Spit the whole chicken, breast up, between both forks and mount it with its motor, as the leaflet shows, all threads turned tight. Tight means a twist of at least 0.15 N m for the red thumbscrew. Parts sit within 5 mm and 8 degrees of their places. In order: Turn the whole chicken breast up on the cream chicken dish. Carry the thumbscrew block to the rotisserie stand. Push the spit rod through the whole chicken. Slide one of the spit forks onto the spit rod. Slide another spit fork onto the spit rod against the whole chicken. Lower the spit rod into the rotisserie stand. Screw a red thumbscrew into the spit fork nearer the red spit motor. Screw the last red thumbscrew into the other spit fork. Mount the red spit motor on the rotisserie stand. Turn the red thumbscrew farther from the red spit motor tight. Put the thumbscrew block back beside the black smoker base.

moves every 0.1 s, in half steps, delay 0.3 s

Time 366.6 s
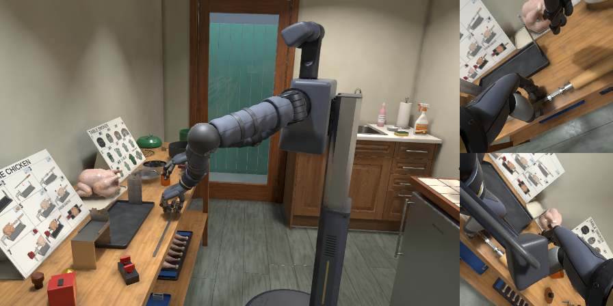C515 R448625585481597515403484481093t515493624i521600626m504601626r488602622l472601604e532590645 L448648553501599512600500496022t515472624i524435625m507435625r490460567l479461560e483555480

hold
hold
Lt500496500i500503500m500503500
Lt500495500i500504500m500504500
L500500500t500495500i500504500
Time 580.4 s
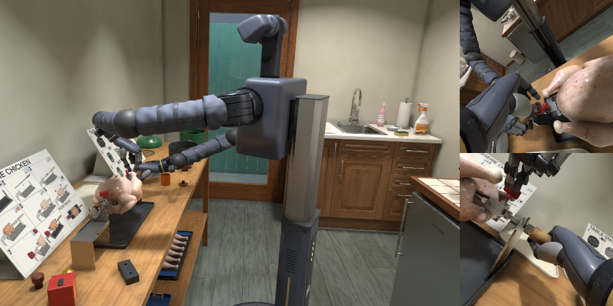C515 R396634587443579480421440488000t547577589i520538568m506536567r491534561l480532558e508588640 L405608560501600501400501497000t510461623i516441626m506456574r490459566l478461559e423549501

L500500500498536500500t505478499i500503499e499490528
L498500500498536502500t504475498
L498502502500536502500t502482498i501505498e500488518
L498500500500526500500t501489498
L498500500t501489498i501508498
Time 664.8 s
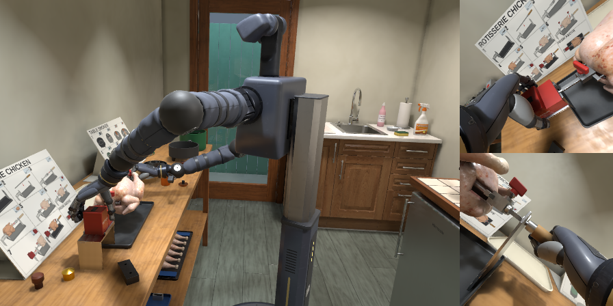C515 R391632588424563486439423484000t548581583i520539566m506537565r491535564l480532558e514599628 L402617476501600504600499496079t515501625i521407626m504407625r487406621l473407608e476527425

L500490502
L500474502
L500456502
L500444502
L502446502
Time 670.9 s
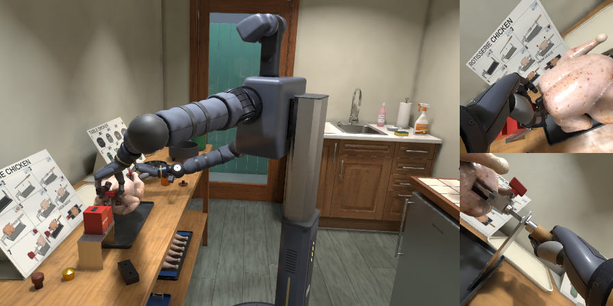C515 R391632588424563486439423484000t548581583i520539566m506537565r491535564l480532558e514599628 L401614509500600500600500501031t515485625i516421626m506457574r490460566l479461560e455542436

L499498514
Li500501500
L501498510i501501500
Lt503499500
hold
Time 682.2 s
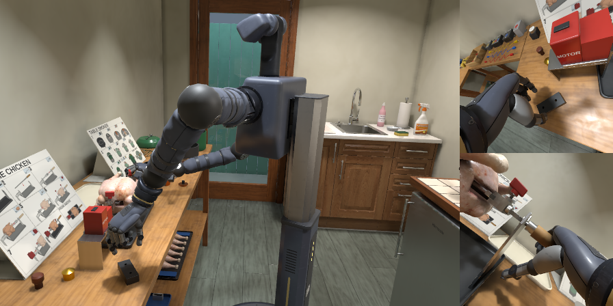C515 R392632588425565487437424484048t557486616i521545594m505552601r489551598l477547590e516601626 L431629456507600505583491556035t515488624i515419625m506456574r490460566l478461560e486523422

Ri500505506m499512507r499512507l500508504
Ri500510509m500512508r500512507l501508504
Rm500513507r500512506l501512504
Ri500511507m500514506r500513505l501512503
Ri500510506m500514505r500514504l500511503
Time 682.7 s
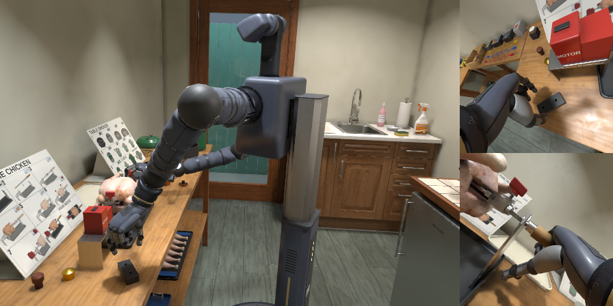C515 R392632588425565487437424484051t556487617i521545601m505559610r488558607l476555597e516601626 L431629456507600505583491556035t515488624i515419625m506456574r490460566l478461560e486523422

Ri500509505m500515504r500514504l500508502
Ri500506504m500515503r500511503l500505502
Ri500504504m499515502r500508502l500504502
Ri500503504m499512502r500507502l500504502
Ri500503503m500508502r500505502l500504502
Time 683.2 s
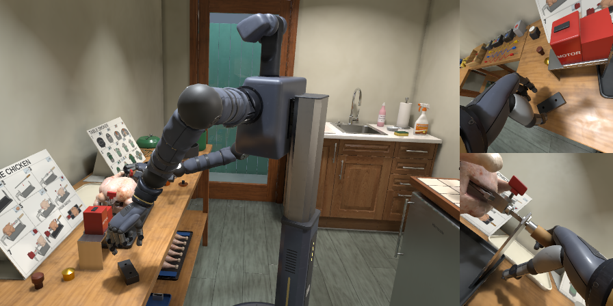C515 R392632588425565487437424484070t556487617i521562612m505581620r488579615l477571602e516601626 L431629456507600505583491556035t515488624i515419625m506456574r490460566l478461560e486523422

Ri500504503m500506502r500505502l500504501
Ri500504503m500506502r500504502l500504501
Ri500494502m500503502r499501503l498497503
Ri500501502m500506501r500505502l500494503
Ri500511503m500506501r500506501l500506500
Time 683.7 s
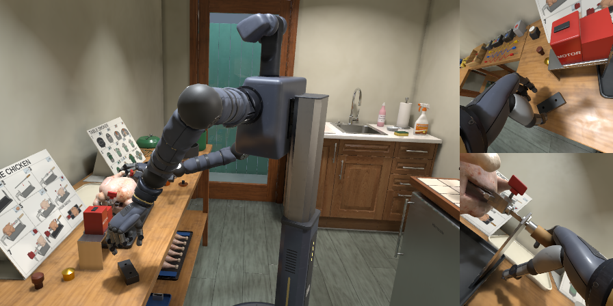C515 R392632588425565487437424484081t556487617i521568618m504597623r488589619l476577605e516601626 L431629456507600505583491556035t515488624i515419625m506456574r490460566l478461560e486523422

Ri499510503r500508500l500511499
Ri499506502r500506501l500511499
Ri500503502m500501500r500505501l500506500
Ri500504502r500505501l500504500
Ri500504502r500506500l499504500
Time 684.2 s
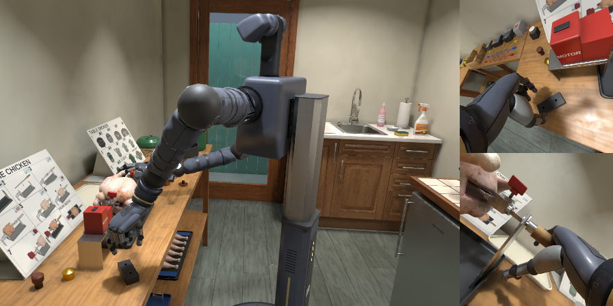C515 R392632588425565487437424484090t556487617i520576622m504606625r488597621l475584607e516601626 L431629456507600505583491556035t515488624i515419625m506456574r490460566l478461560e486523422

Ri500505501r500505500l499505500
Ri500505501l499505499
Ri500505501l499505499
Ri500504501l499505499
Ri500504501
R500498500i500505500l499505498
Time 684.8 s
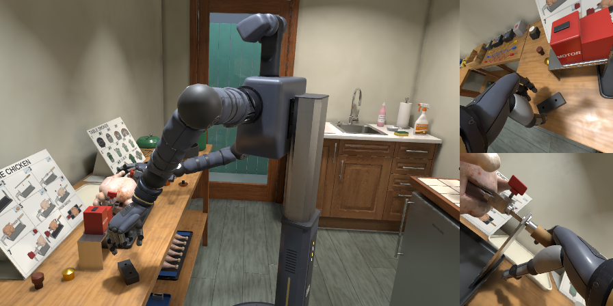C515 R392632588425565487437424484093t556487617i520583625m504606625r488607622l474593607e516601626 L431629456507600505583491556035t515488624i515419625m506456574r490460566l478461560e486523422

R510490503i500505500l499506497e514508503
R525478506i500505500e533518505
R533466507498500502500i500504500
R537460506i500504500
R537462508i500504500l500501500
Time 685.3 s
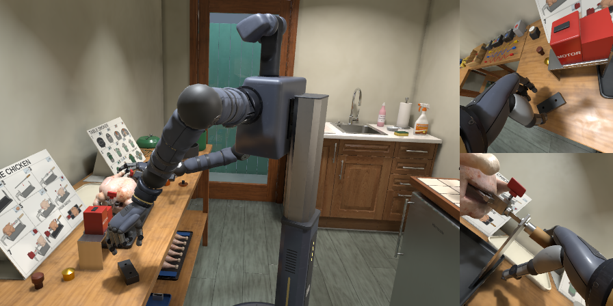C515 R393631588425565487437424484096t556486617i520592626m504606625r488607622l472602603e517602626 L431629456507600505583491556035t515488624i515419625m506456574r490460566l478461560e486523422

R535460508i500504499
R535454506i500506499l500501500
R531456505i501506499
R524466504
R514482503i500503499
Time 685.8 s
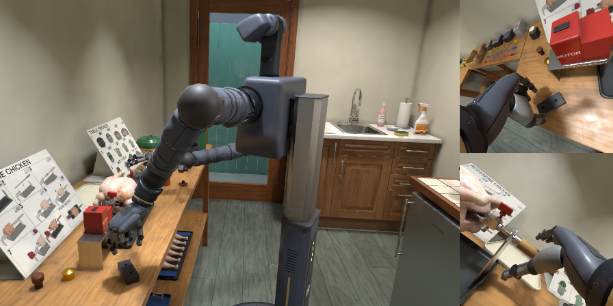C515 R403620590425565487437424484096t556486617i520599626m504606625r488607622l472604603e524600638 L431629456507600505583491556035t515488624i515419625m506456574r490460566l478461560e486523422

R504492502
hold
Ri500501500
hold
hold
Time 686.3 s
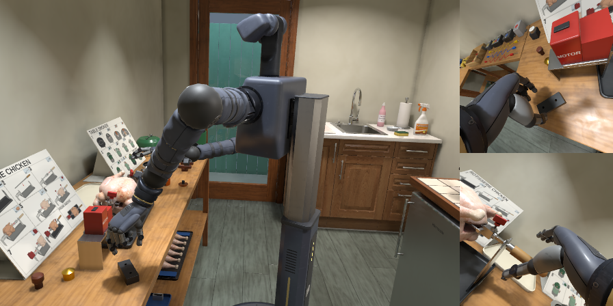C515 R408614591425565486437424484096t556487617i521606624m504606625r488607622l472604602e526595646 L431629456507600505583491556035t515488624i515419625m506456574r490460566l478461560e486523422

hold
hold
R500500502
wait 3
Rt499500500
Rt492499502i499500500m500488501r500494501l500499501
Rt481499505i497500500m500457488r500466497l502482507
Rt470500506i495500500m501442464r501438473l505452501
Rt470502504m502457455r502446452l507438475
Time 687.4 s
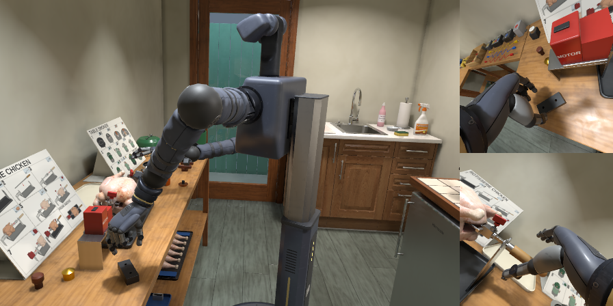C515 R408614591425565486437424484096t555487617i521606624m504606625r488607622l472604602e526595647 L431629456507600505583491556035t515488624i515419625m506456574r490460566l478461560e486523422

Rm502481466r501472450l505456451
Rt490501500l501485458
Rm500498493r501499490l499501481
Rt498500500r501500498l500501496
Rm500500497r500500499l501500498
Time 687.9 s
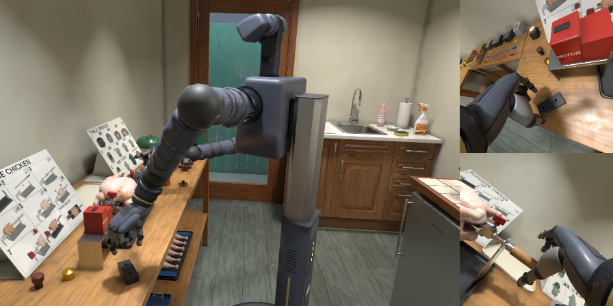C515 R408614591425565486437424484073t519487623i516604624m506545582r489541577l479538581e526595647 L431629456507600505583491556035t515488624i515419625m506456574r490460566l478461560e486523422

Rr500500499
hold
R500494498500500496500t500508501i499492501 L501494506498512502500t500490500i500509500
R500484496501498492500t500511501i499488501 L500484518498530504500t500486500i500512500
R500474496501496488500t500513501i500489500 L499476526499548506500i500512500
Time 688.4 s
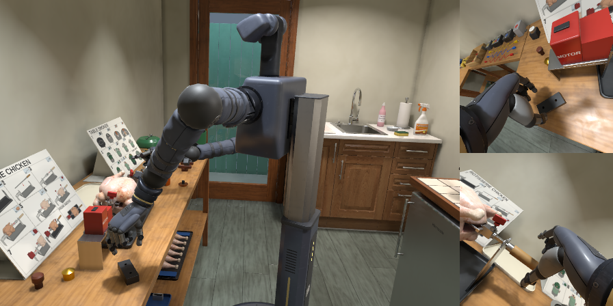C515 R408614591425565486437424484071t515488623i516604624m506544575r490540567l479539560e526595647 L431629456507600505583491556035t515488624i515419625m506456574r490460566l478461560e486523422

R499470494500494484500t500513500i500494499 L497470532499560506500t500497500i500503500
R499466492500494482500t500512500i500492499 L498468534497564506500t501486496i502515496m500500498r500500498l501500498
R499462492500494480500t500513500i500488500 L500468536499566508500t500497500i500504500m500501500r500501500l501500500
R499460488500494478500t500512500i500488500 L502474542501566506500t500500501i500500501m500500501r500500501
R499460486500494476500t500511500i500488500e450404523 L507480548500566504500t501490498i501509498m500500499r500500499l500500499
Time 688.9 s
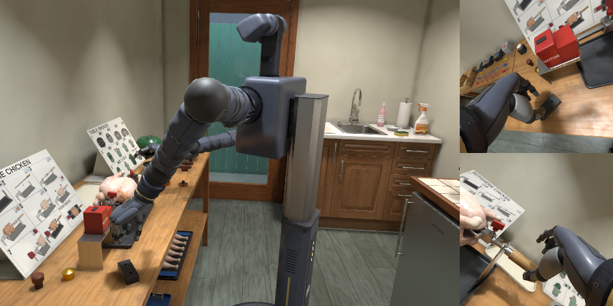C515 R408609590431571485431429482050t515502624i515590625m506544574r490540566l479539560e519586653 L431624461505600502597495526017t515475624i515431625m506456574r490460566l478461560e490519422

R496466484502492476500t500509500i500488500 L512486555500566502500t500501501i499499501m500499500r500499500l500500501
R494472481502492476500t500508500i500488500 L514490559500566500500
R494480477499492474500t500509500i500495500 L514492561500566500500m500500501r500500501l500500501
R491486475499492474500t500503500i500496500 L514494559502566500500
R491490471499492474500t500504500 L514494561502566500500t500501500
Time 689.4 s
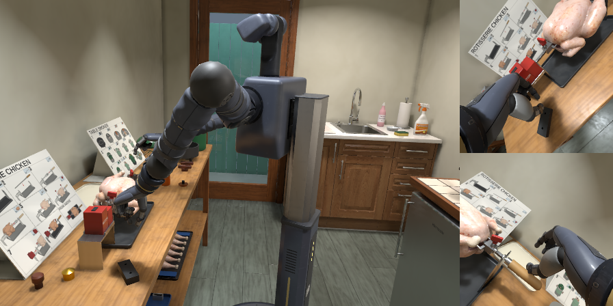C515 R408600586448583481420445478023t515520624i515573626m506544574r490540566l479539560e507563660 L432618473500600499593500463001t516465623i516441624m506456573r490460565l479461559e491511423

R491496469501494474500t500503499i500494499r500500499l500500499 L514492561500566500500
R489498467501494474500t500511497i501488497m500500497r500500497l500500498 L514492561500564498500
R489498467500492476500t500501500i499500500m499500500r499500500l500501500 L514492561500564498500
R491498469500492476500m500500501r500500501l500500501 L513494563498566502500
R491498471500494476500i499506501l500500501 L511496567495566507500
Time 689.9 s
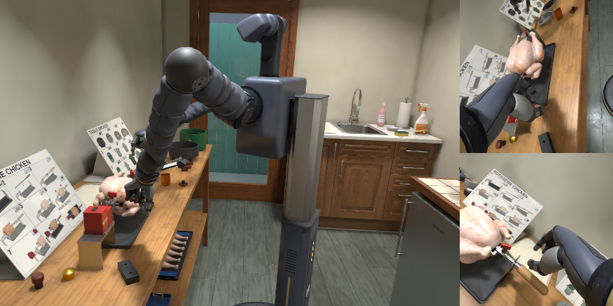C515 R406597579471593478410465472011t515528624i515564625m506544574r490540566l479539560e495541654 L437616490499600499553500415011t515472625i515435626m506456574r490460566l479461560e476504430

R489498471500496476500i500503500e475482454 L509500569493564511500
R491500471500494478500e483514468 L508502574491564513500
R493506475500494480500e483526470 L506502574491564515500
R496510476500494482500e485526469 L506502576492562517500
R498514478499496486500 L506502574492560517500
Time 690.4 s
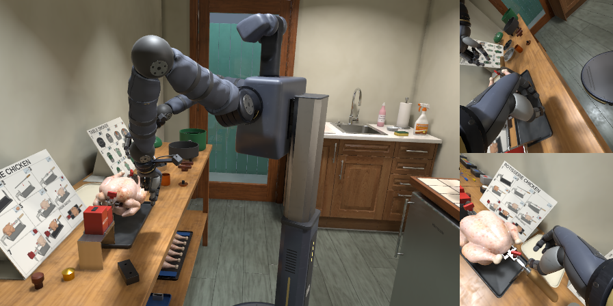C515 R404596570494597477407486466010t515529624i515564625m506544575r490540566l478539560e486527641 L440615507494600496494496400011t515472625i515435626m506456574r490460566l479461560e455498446

R500516482499498492500 L505502570491558515500
R503518490500498496500e497522490 L499504564493546511500
R504516496e498526496 L488508558497528506500
R502512498e500522500 L486506542500512502500
R500506496e502516502 L492502519
